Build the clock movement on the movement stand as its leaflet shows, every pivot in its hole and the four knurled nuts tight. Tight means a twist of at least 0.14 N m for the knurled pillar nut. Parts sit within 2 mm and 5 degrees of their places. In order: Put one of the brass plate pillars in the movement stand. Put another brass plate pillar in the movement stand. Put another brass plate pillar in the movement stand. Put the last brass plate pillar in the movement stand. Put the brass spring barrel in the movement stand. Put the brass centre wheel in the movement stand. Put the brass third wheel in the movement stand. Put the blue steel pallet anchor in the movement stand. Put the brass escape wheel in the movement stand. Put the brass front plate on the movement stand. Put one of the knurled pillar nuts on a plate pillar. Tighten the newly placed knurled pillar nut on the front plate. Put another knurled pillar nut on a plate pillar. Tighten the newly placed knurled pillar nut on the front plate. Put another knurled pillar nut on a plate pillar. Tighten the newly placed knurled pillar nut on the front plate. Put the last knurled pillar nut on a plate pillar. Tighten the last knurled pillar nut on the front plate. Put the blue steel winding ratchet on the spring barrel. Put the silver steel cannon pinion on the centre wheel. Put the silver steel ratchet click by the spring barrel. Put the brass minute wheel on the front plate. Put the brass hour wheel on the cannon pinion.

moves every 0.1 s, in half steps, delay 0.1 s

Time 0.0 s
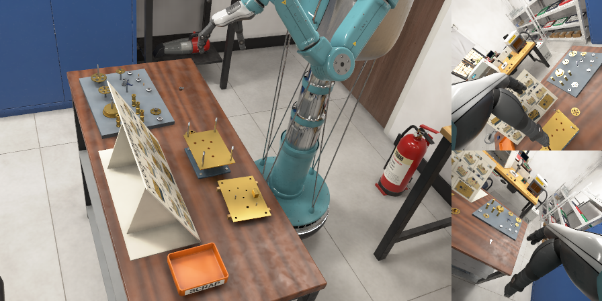C543 R520684635500600500403500477096t515488623i521606624m504606625e574691676 L518669528500600500597500523096t515512623i521394624m504394625e594668520

hold
B501502504
B504508515
B508517529
B512526543
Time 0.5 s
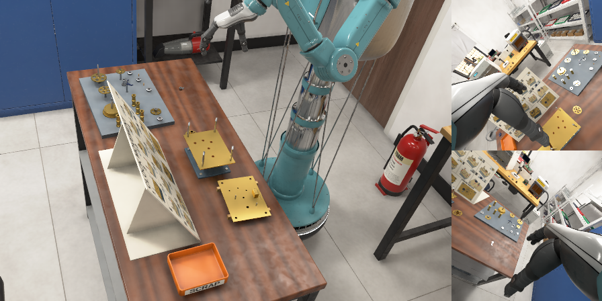C543 R519684628500600500404500473096t515488623i521606624m504606625e571691670 L522669521500600500596500527096t515512623i521394624m504394625e598668515

B514533555
B516537564
B517540569
B518542571
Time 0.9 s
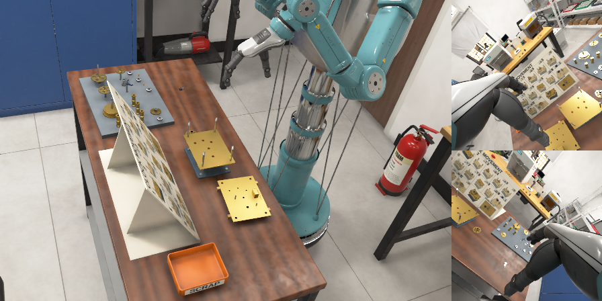C543 R519684585500600500412500453096t515488623i521606624m504606625e561691643 L545669481500600500588500547096t515512623i521394624m504394625e618668495

B518542571
B517539567
B515535560
B512529551
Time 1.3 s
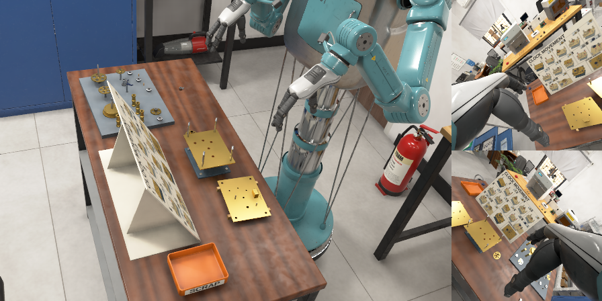C543 R526684551500600500422500438096t515488623i521606624m504606625e557691611 L570669453500600500578500562096t515512623i521394624m504394625e642668478

B510522539
B507514525
B503506511
hold
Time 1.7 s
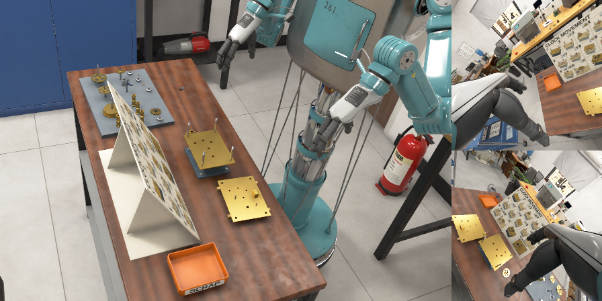C543 R531684535500600500427500431096t515488623i521606624m504606625e557691598 L583669441500600500573500569096t515512623i521394624m504394625e654668473

hold
hold
hold
hold
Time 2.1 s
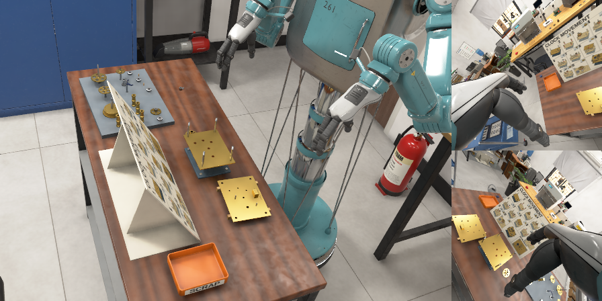C543 R531684536500600500427500431096t515488623i521606624m504606625e557691599 L583669442500600500573500569096t515512623i521394624m504394625e653668473

hold
hold
hold
Ri501500500
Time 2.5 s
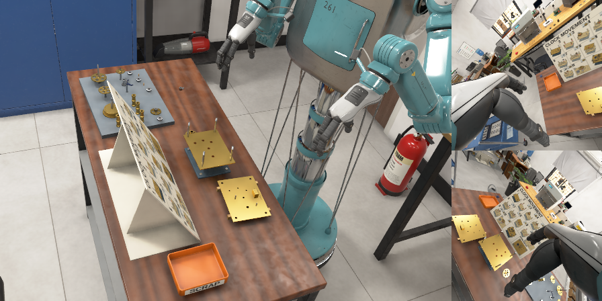C543 R531684536500600500427500431096t515488623i521606624m504606625e557691599 L583669442500600500573500569096t515512623i521394624m504394625e653668473

Ri502500500m501500500
Rm502500500
hold
Ri501500500
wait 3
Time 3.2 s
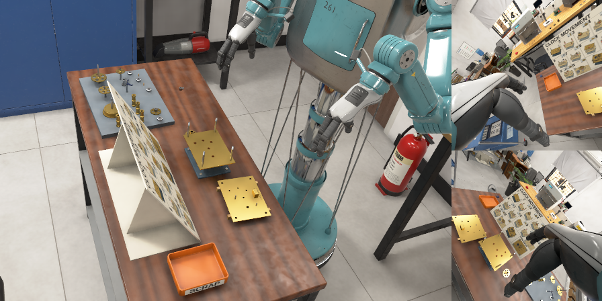C543 R531684536500600500427500431096t515488623i524605624m506606625e557691599 L583669442500600500573500569096t515512623i521394624m504394625e653668473

R482498503t500504501i500492501m500495500e478496509 L486500508500512500500
R462498507t500510501i500487501m500489500e454490519 L470502517500524500500
R429496512t500511501i500486500m500488500e425480533 L448502526500542500500
R404496518t500513500i500489500m500488500e409470546 L430502535500556500500
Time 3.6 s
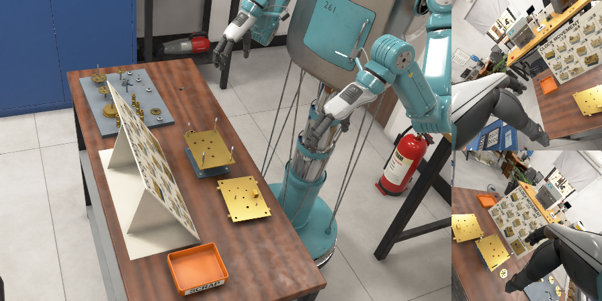C543 R520683538500600500427500431079t515498624i524591625m506595625e548689602 L575669446500600500586500550096t515512623i521394624m504394625e650667473

R390492521t500512500i500488500m500488500e420468542 L422502541500562500500
R387492520t500512500i500487500m500488500 L422502541500564500500
R387492520t500512500i500488500m500488500 L423502540501564502500
R387492520t500511500i500488500m500488500 L423502540501564502500
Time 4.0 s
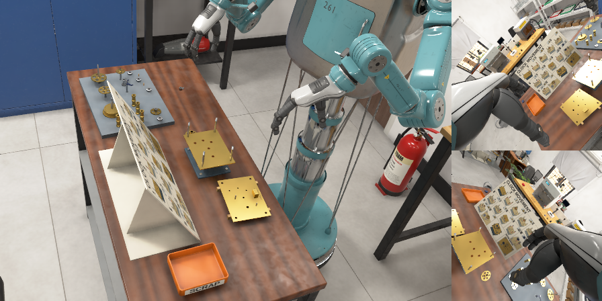C543 R499682542501600500427501431053t515511624i524577625m506582625e534682609 L560670454501600500599499512096t515512623i521394624m504394625e639663473

R387492520t500510500i500489500m500488500 L422502541501564502500
R385494521t500510500i500495500m501489500 L425502537500562500500
R388494522t500509500i500496500m501495500 L441502531500548500500
R396494521t500503500m500496500 L461500520499532503500
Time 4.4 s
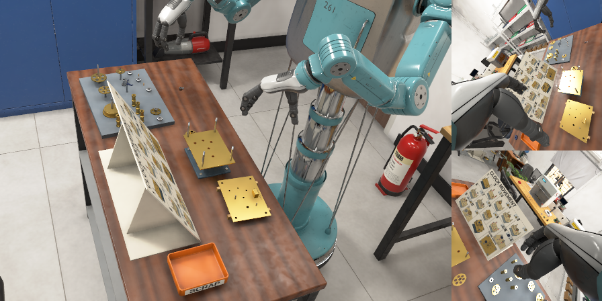C543 R472681546501600500427501431028t515525625i524567626m507568625e525675610 L544670462501600500594499466096t515512623i521394624m504394625e625655474

R422494515t500504500 L482500509499516503500
R449496508t500505499i500496499m500495499
R476498504t500502500i500500499m500499500 L500500500
Ri500501500
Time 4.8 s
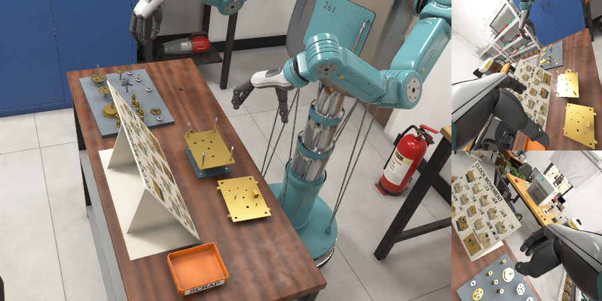C543 R463680548501600500427500431022t515528624i524564625m506565625e520670610 L543670462500600500593500462096t515512623i521394624m504394625e623653475

hold
Rm500501500
hold
R500506500 L500506500
R500518500e499516503 L500518500e498516501
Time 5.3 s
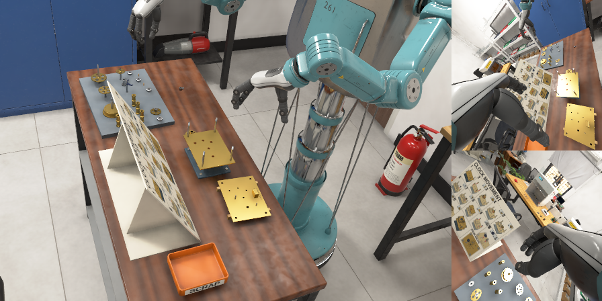C543 R463681548500600500427500431024t515527625i524567625m506566625e520670610 L543671463500600500593500462096t515512623i521394624m504394625e623653475

R500530500e497530503 L500530500e497530499
R499540498e494540502 L500540500e498542496
R499546498e497544503 L499546498e500546496
R500552500e498546505 L499552498e501550497
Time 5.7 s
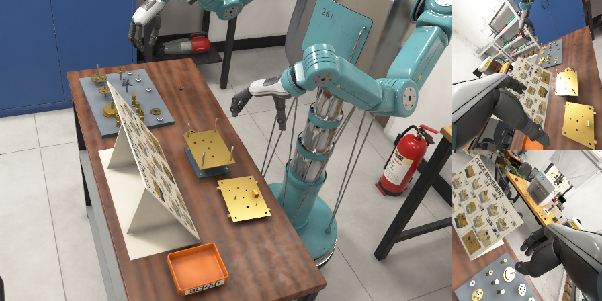C543 R463688548500600500427500431024t515527625i524567625m506566625e520678611 L543679462500600500593500462096t515512623i521394624m504394625e623662474

R500550500e500546504 L500552500e499548498
R500542500e496542502 L500544500e498544496
R500540500e496542502 L500540500e498542496
R500542500e496542502 L500540500e498542496
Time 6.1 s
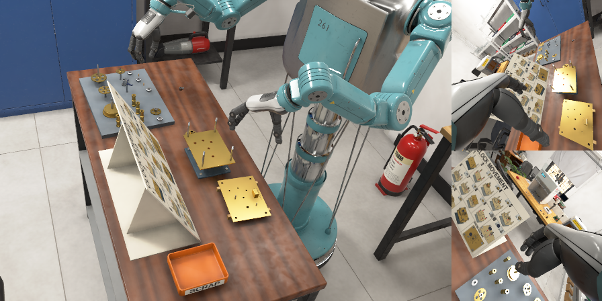C543 R463698548500600500427500431024t515527625i524567625m506566625e520687612 L542689462500600500593500462096t515512623i521394624m504394625e623672474

R500540500e496542502 L500540500502500499500e498542494
R500542500e496544502 L500542500e498544494
R500540500e494544500 L500540500e498544494
R500542500e494544500 L502542499e500546494
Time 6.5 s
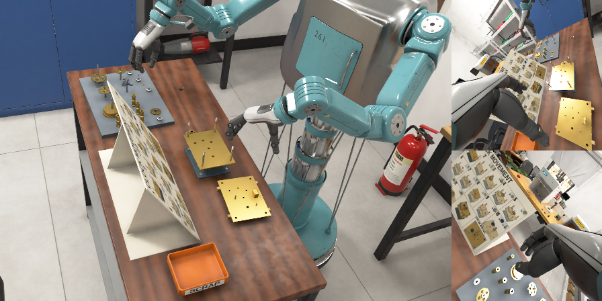C543 R463707548500600500427500431024t515527625i524567625m506566625e519697612 L542698463500600501593500462096t515512623i521394624m504394625e623681473

R500542500e494544500 L500542500e500546494
R500542500e494544500 L500542500e498546494
R500544500e494544502 L500542500e498546494
R500540500e494542500 L500540500e500546494
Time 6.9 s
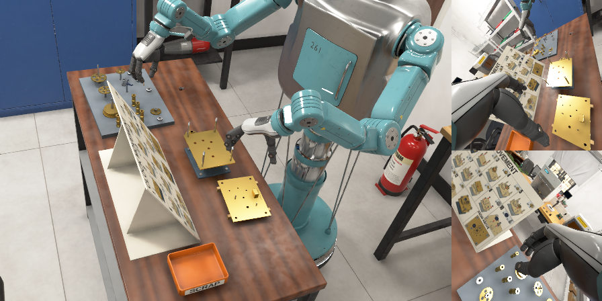C543 R463716548500600500427500431024t515527625i524567625m506566625e518706612 L543706462500600500593500462096t515512623i521394624m504394625e622691472

R500542500e494544500 L500542500e500546494
R500540500e494544500 L500542500e499546492
R500540500e493544503 L500542500e501546491
R500534500e490540502 L500534500e498544490
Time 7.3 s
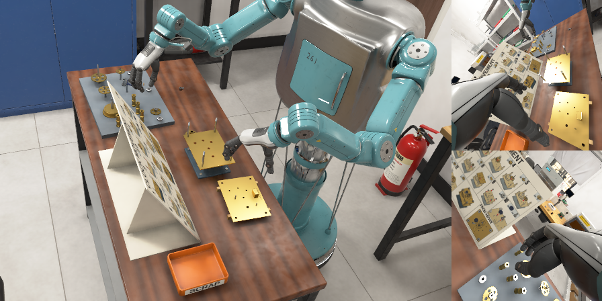C543 R463726548500600500427500431024t515527625i524567625m506566625e517715613 L543716462500600500593500462096t515512623i521394624m504394625e623701470

R500524500e487536501 L500524500e495538489
R501514502e492520501 L500512500e499522492
R501504502 L501502502498500501500
hold
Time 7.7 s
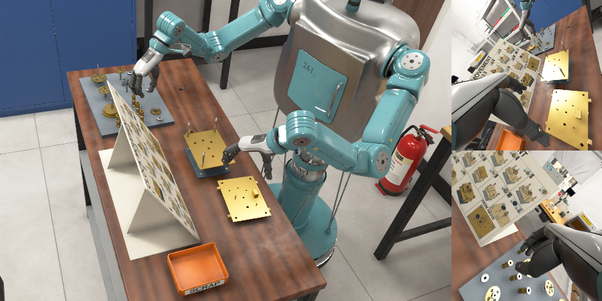C543 R463728548500600500427500431024t515527625i524567625m506566625e515720613 L543718463500600500593500462096t515512623i521394624m504394625e622706468

hold
R499504498 L499504498
hold
R499506498
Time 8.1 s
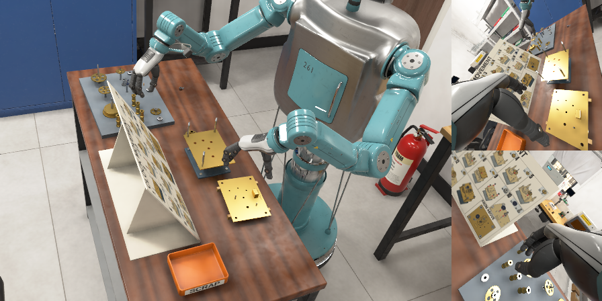C543 R463728548500600500427500431024t515527625i524567625m506566625e515720613 L543719462500600500593500462096t515512623i521394624m504394625e622706468

R496518500
R490538497
R488560496
R488568496
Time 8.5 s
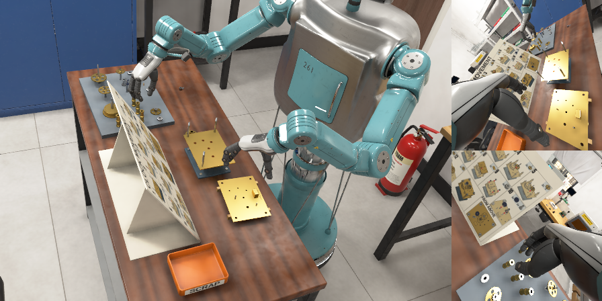C543 R461736547500600500427500431024t515527625i524567625m506566625e517722614 L543719462500600500593500462096t515512623i521394624m504394625e622706468

R491556499
R496534500
R500514500
R500504500
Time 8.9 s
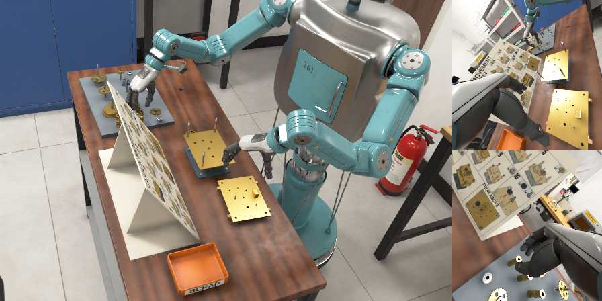C543 R460744547500600500427500431024t515527625i524567625m506566625e519724615 L543719463500600500593500462096t515512623i521394624m504394625e622706468

hold
hold
R500514500t500498500i500502500m500502500
R500530500
R501544502
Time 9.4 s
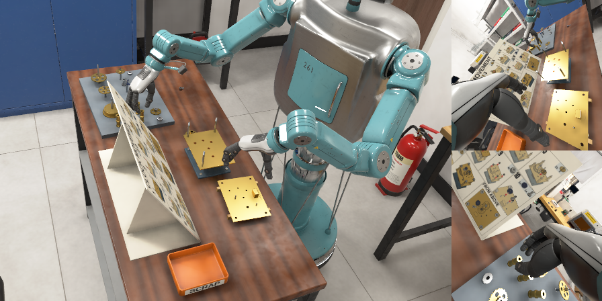C543 R460746547500600500427500431026t515526625i524567625m506567625e520725615 L543719463500600500593500462096t515512623i521394624m504394625e622706468

R501546502
R501540502
R500532500
R500524500
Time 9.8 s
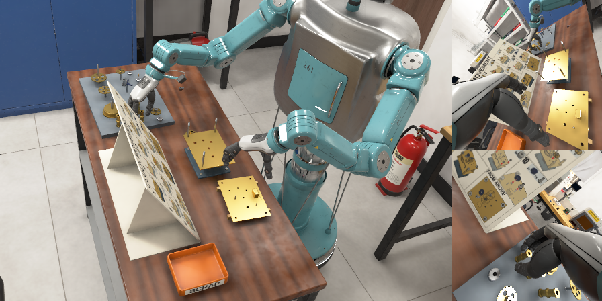C543 R460754547500600500427500431028t515525625i524569625m506568625e523728616 L543719463500600500593500462096t515512623i521394624m504394625e622706468

R500518500
R500510500
hold
hold
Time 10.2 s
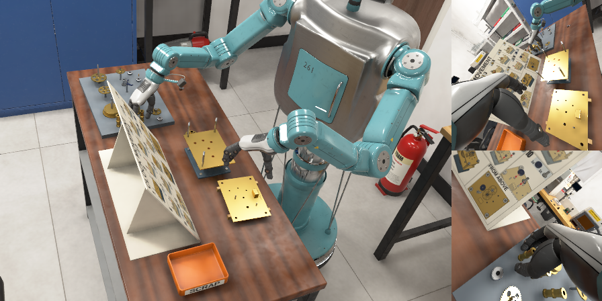C543 R460756547500600500427500431029t515525624i524569625m506568625e523728616 L543718463500600500593500462096t515512623i521394624m504394625e622706468

R500500500t500503500i500498500m500498500
R500492500t500505500
R502478499t501508498i500497499m500497499
R502470499t500501500i500499500m500499500
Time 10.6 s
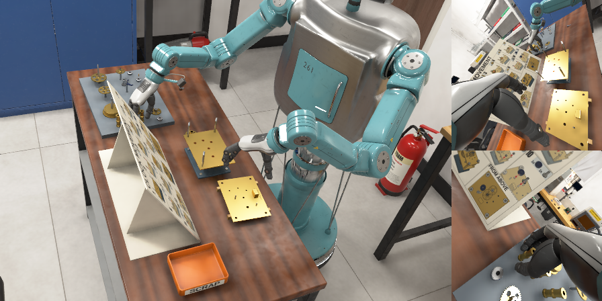C543 R460756547500600500427500431024t515528624i524567625m506567625e522727616 L543719462500600500593500462096t515512623i521394624m504394625e622706468

R500474500t500498500
R500480500
hold
hold
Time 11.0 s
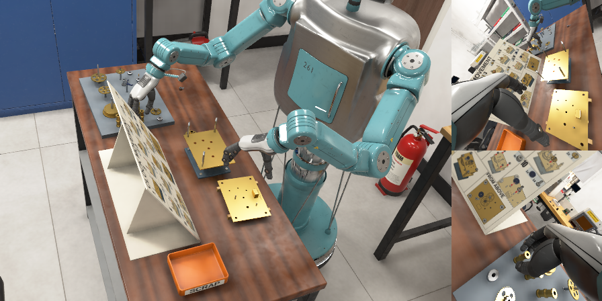C543 R460750547500600500427500431023t515528624i524566625m506566625e521726616 L543719463500600500593500462096t515512623i521394624m504394625e622706468

R500500500
Rt500504500i500495500m500495500
hold
Rt500504500i500495500m500495500
Rt500504500i500495500m500495500
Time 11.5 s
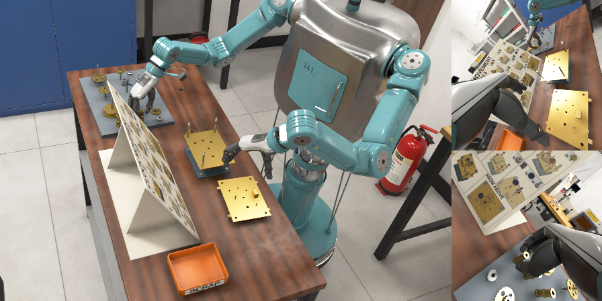C543 R460750547500600500427500431016t515531624i524562625m506562625e521726616 L543719463500600500593500462096t515512623i521394624m504394625e622706468

Ri500495500m500495500
Rt500503500i500495500m500495500
Rt500504500i500495500m500495500
Rt500499500i500494500m500499500
